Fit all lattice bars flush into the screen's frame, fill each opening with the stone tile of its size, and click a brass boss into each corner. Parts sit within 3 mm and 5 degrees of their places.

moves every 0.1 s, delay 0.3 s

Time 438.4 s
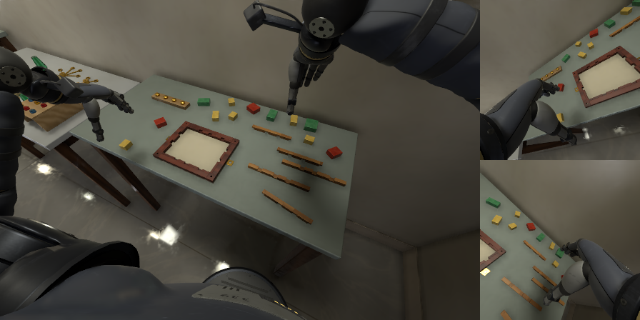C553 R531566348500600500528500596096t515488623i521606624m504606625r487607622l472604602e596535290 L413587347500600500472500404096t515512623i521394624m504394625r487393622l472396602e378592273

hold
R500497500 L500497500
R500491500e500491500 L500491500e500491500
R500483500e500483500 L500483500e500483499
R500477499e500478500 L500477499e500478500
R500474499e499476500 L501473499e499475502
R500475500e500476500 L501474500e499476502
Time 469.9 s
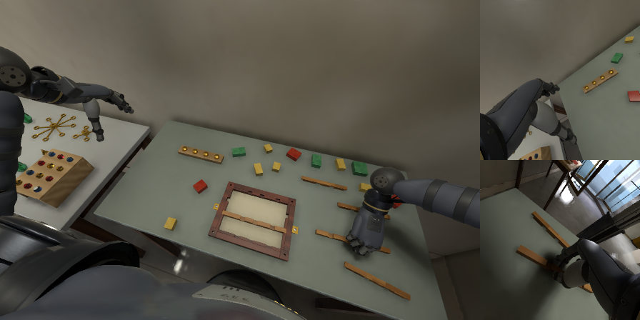C553 R591655287500600500470500405009t515535625i524558626m506559626r490540563l479539557e629565256 L413587347500600500472500404096t515512623i521394624m504394625r487393622l472396602e378592273

Rr500500497l500500498
hold
Rr500501497l500501498
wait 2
Ri498490496l501499502
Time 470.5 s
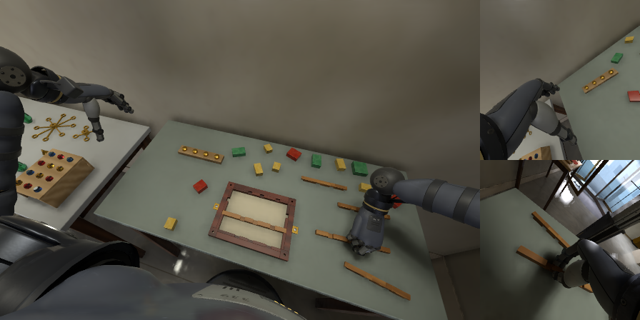C553 R591655287500600500470500405009t514535625i524558626m506559625r490540558l478540553e629565256 L413587347500600500472500404096t515512623i521394624m504394625r487393622l472396602e378592273

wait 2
Ri498489496l501499502
hold
Rr500500499l502499502
hold
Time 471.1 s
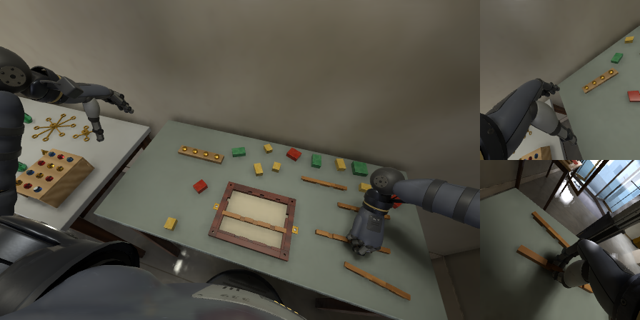C553 R591655287500600500470500405009t515535625i524558626m506559625r490541558l479539555e629565256 L413587347500600500472500404096t515512623i521394624m504394625r487393622l472396602e378592273

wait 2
R500492500
R500484500500499500500
R497477501500493500500
R492474502500486500500
R483478506500478500500
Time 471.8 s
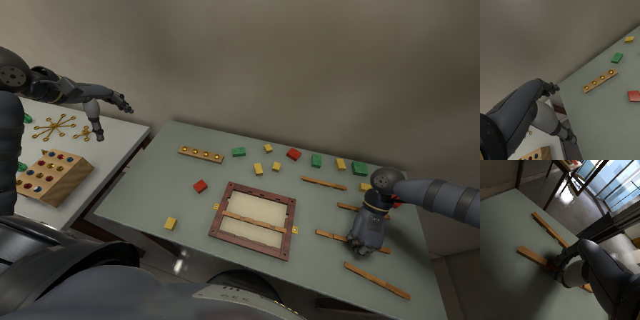C553 R591654286500600500470500405009t515535625i524558626m506559625r490541557l480538556e629565255 L413587347500600500472500404096t515512623i521394624m504394625r487393622l472396602e378592273

R476486509500471500500
R472492511500468500500
R471496511500468499500
R470498510500469499500e474497536
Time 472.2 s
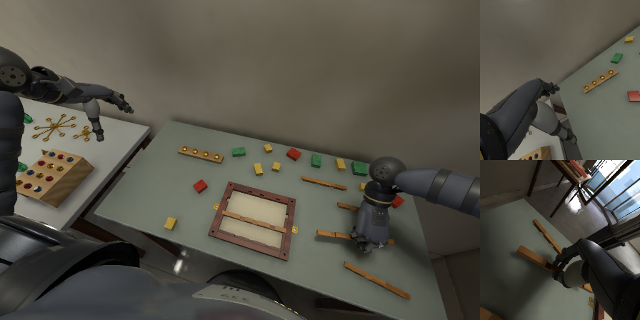C553 R586643288500600500495500400009t515535625i524558626m506559625r490541557l480538556e626561262 L413587347500600500472500404096t515512623i521394624m504394625r487393622l472396602e377592273

R470498510500469500500
R471499511499468500500
R471500511500468500500
R470500510500469500500
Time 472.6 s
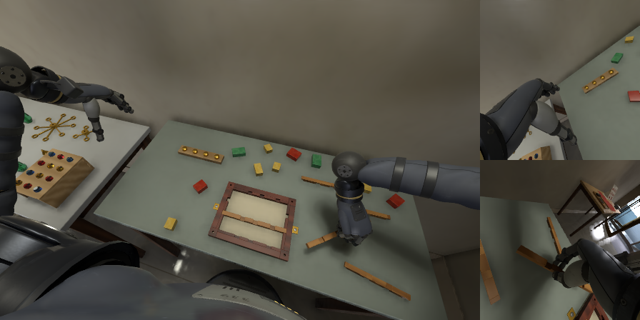C553 R574641293501600501542500409009t515535625i524558626m506559625r490541557l480538556e615560276 L413587347500600500472500404096t515512623i521394624m504394625r487393622l472396602e378592273

R470500510500469500500
R471500510500468500500
R471500511500468500500
R471500511500469500500
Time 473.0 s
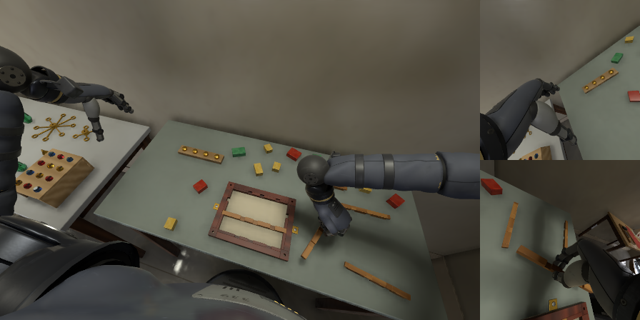C553 R561641297500600500579500439009t515535625i524558626m506559625r490541557l480538556e602560288 L413587347500600500472500404096t515512623i521394624m504394625r487393622l472396602e378592273

R471500510500469500500
R471500510500468500500
R470499510500468501500
R470499510500469501500
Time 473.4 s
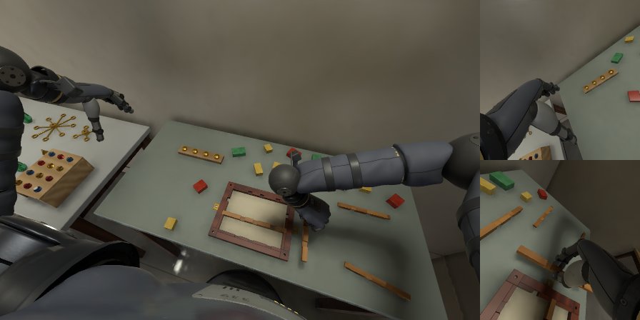C553 R548641302501600500598499482009t515535625i524558626m506559625r490541557l480538556e589559296 L413587347500600500472500404096t515512623i521394624m504394625r487393622l472396602e378592273

R471500510500469500500
R471500511500469500500
R471500511501468500500
R471501510500468501500e487495503
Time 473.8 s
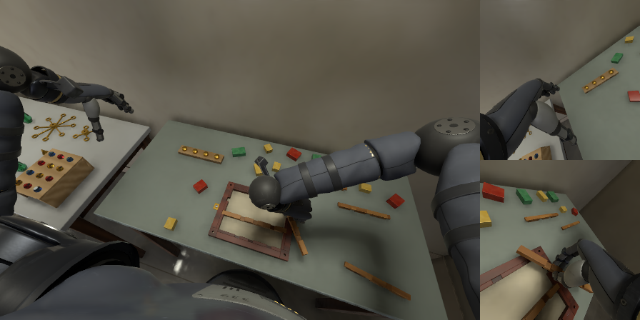C553 R537641306500600500597500524009t515535625i524558626m506559625r490541557l480538556e581557299 L413587347500600500472500404096t515512623i521394624m504394625r487393622l472396602e378592273

R471502510500469501500e494504501
R472504510500469500500e500512500
R473507510500469500500e504518498
R478513508500473501500e507519497
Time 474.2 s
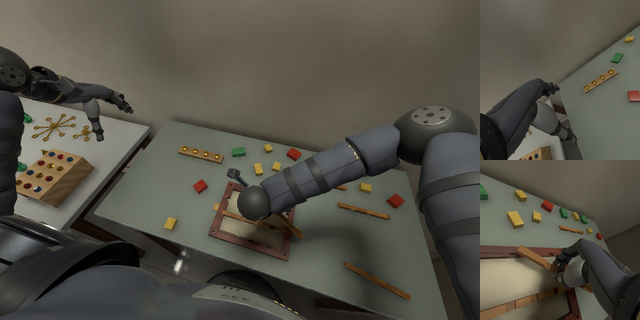C553 R522642311500600500571500571009t515535625i524558626m506559625r490541557l480538556e572554302 L413587347500600500472500404096t515512623i521394624m504394625r487393622l472396602e378592273

R485516506501479501500e504512498
R494513502501488500500
R499504500500496500500
hold
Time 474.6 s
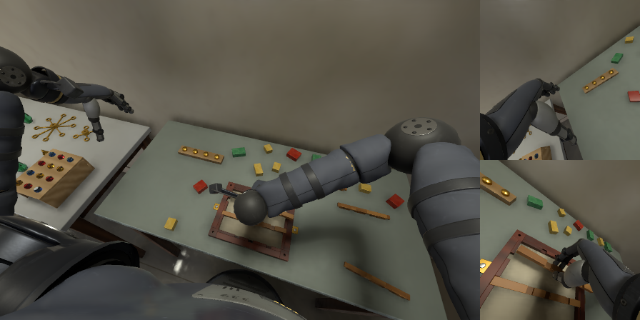C553 R511647315501600500535500594009t515535625i524558626m506559625r490541557l480538556e573561301 L413588347500600500472500404096t515512623i521394624m504394625r487393622l472396602e378593272

hold
R500500500
hold
R500500501498501502500
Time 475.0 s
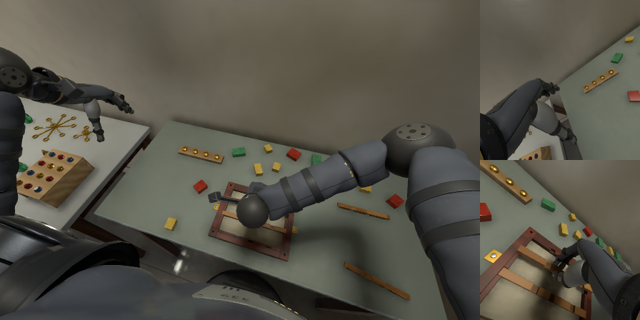C553 R510648315501600500528500596009t515535625i524558626m506559625r490541557l480538556e573562301 L413588347500600500472500404096t515512623i521394624m504394625r487393622l472396602e378592272

R500501502494503504500
R501503502493504504500
R501505501
R500505500
hold
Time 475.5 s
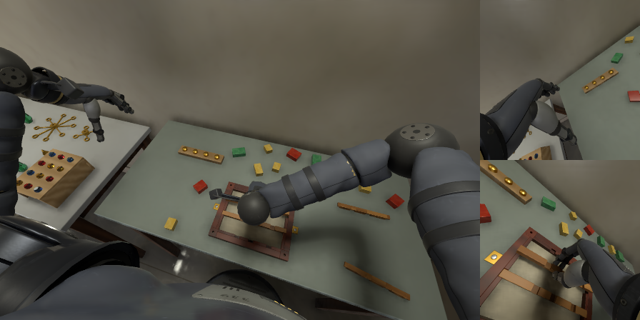C553 R510649316497600495531506595009t515535625i524558626m506559625r490541557l480538556e576562300 L413588347500600500472500404096t515512623i521394624m504394625r487393622l472396602e378592273

R500501499
R501501499
R502501499
R503501499
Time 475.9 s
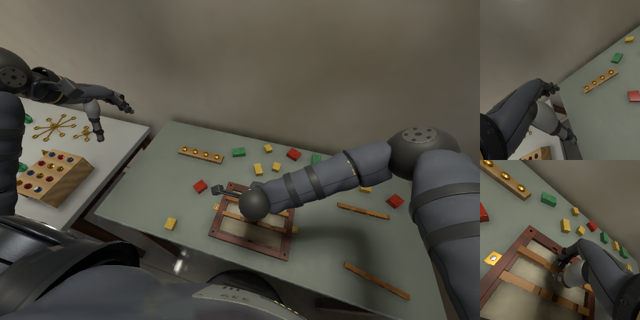C553 R510650316496600493532508594009t515535625i524558626m506559625r490541557l480538556e575563300 L413588347500600500472500404096t515512623i521394624m504394625r487393622l472396602e378592273

R503501500
R501501502
R501501503
hold
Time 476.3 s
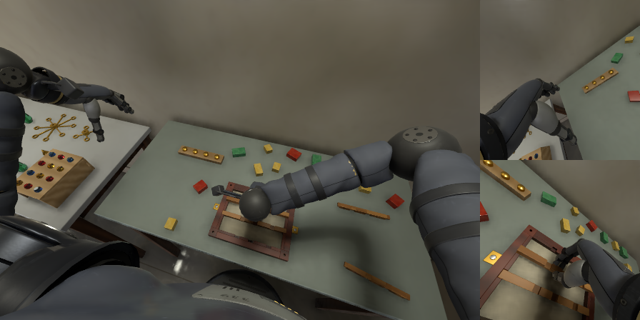C553 R511651316496600493532508594009t515535625i524558626m506559625r490541557l480538556e576563300 L413588347500600500472500404096t515512623i521394624m504394625r487393622l472396602e378592273

R500501501501500500500
R500501501502500499500
R500502500504500499500
R500504500506500498500
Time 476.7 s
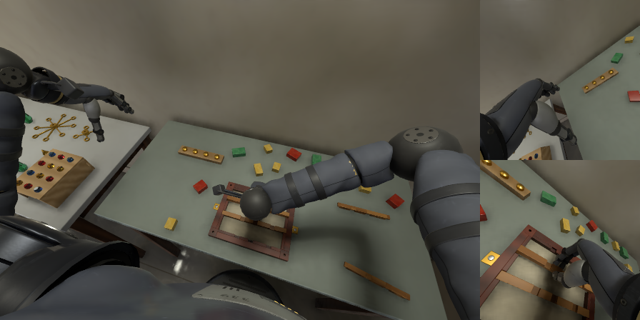C553 R511651316496600493532508594009t515535625i524558626m506559625r490541557l480538556e576563300 L413588347500600500472500404096t515512623i521394624m504394625r487393622l472396602e378592273

R499504499506500498500
R499503499505500499500
R499504499504500499500
R500504499
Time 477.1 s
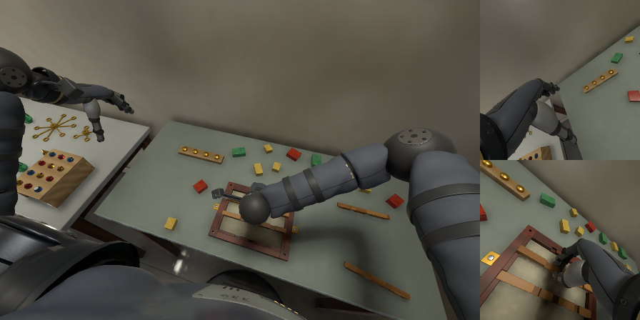C553 R511652316498600499532501595009t515535625i524558626m506559625r490541557l480538556e573565300 L413588347500600500472500404096t515512623i521394624m504394625r487393622l472396602e378592273

hold
R500501500
hold
hold
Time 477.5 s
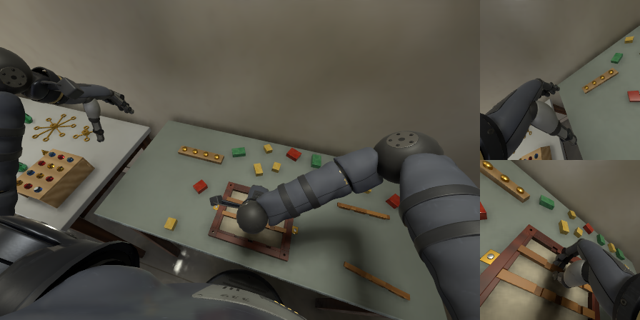C553 R511654316499600504532497595009t515535625i524558626m506559625r490541557l480538556e572566300 L413588347500600500472500404096t515512623i521394624m504394625r487393622l472396602e378592273

hold
Rt501512496i499494498m500495498l500499501
Rt499500500i500499500m500499500l500500501
Rt500499500i500502500m500501500l500501500
Rt500498500i500503500m500503500l500501500
Rt500497500i500504500m500504500
Rt500493499i500508499m500508499r500500502
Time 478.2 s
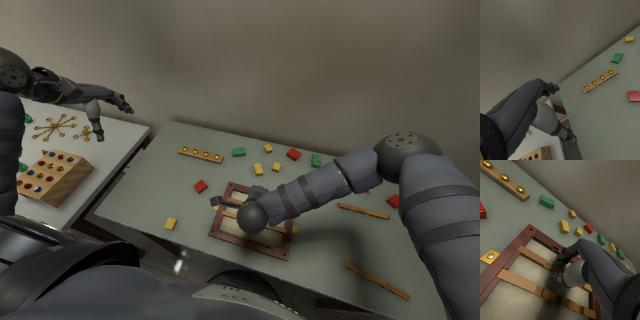C553 R511654316499600504532497595012t514533625i524559626m506560626r490541557l479538557e572566300 L413588347500600500472500404096t515512623i521394624m504394625r487393622l472396602e378592272

Rt501490499i499510499m500510499l500500502
Rm500507500r500500505
Rt501496500r500499504
Rt500499500l500501501
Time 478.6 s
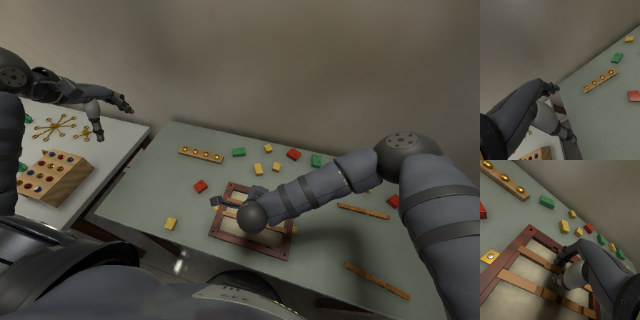C553 R511654316499600504532497595026t514527624i524567625m506568625r490541559l479538557e572566300 L413588347500600500472500404096t515512623i521394624m504394625r487393622l472396602e378592273

Rr500500502
Rr500500502l500501501
R500496500499500500500
R500490500497500500500r500500502
R503482500497500500500
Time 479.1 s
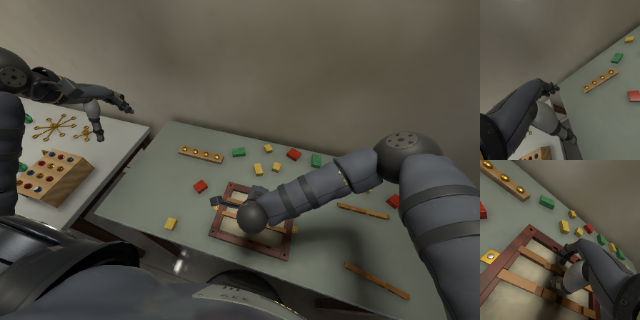C553 R511654316499600504532497595034t515522624i523571625m506571625r491540563l478539559e572566300 L413588347500600500472500404096t515512623i521394624m504394625r487393622l472396602e378592273

R509474500r500500502
R523475499e525480495
R541483498e546492485
R555491498e559495476
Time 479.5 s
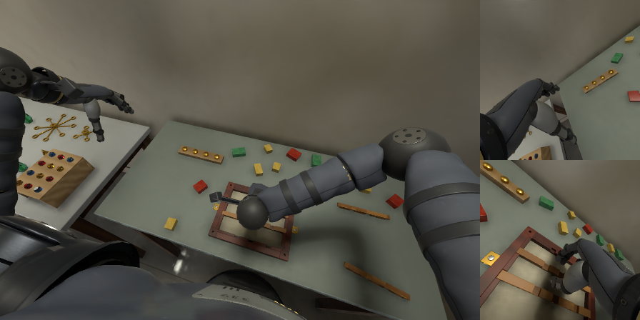C553 R512648316499600501532500595034t515522624i523571625m506571625r491540565l479539560e575560300 L413588347500600500472500404096t515512623i521394624m504394625r487393622l472396602e378592272

R562496498500499500500
R563499498
R561500498
R560500498499499500500e552491453
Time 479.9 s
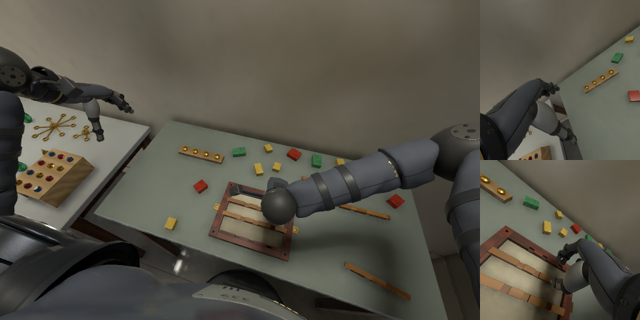C553 R530642315499600501532500595034t515522624i523571625m506571625r491540566l479539560e598556291 L413588347500600500472500404096t515512623i521394624m504394625r487393622l472396602e378593272

R561500498e555507438
R563500498e550516430
R564500498e540514429
R563500498501499499500e528505436
